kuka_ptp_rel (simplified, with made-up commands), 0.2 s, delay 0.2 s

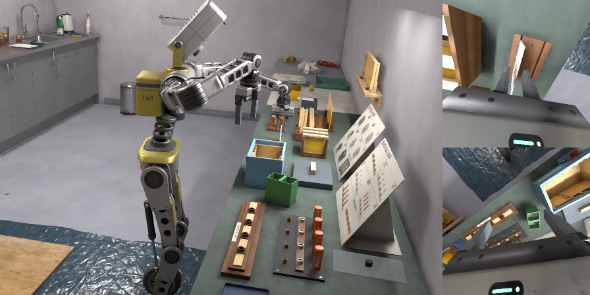R joints 128 71 -100 119 -66 107 -100, 330 -300 328, 0 0 -100, 49 87 0, 110. L joints 89 44 -102 69 -86 77 -75, 546 314 105, 2 -1 -100, -99 16 -2, 25. Torso joints 483. Base. Camera 242 -1986 810, 0 94 -34, 100 2 6

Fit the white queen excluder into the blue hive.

L: GRIP(0.0)
